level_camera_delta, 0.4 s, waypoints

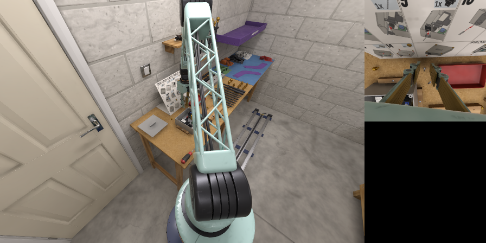R 26 789 957, 0 100 0, 76 0 65, 34. Base. Head -51 47. Camera 1652, 0 73 68, 100 0 0

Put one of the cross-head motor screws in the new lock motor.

R499518500500499500490 B500500500
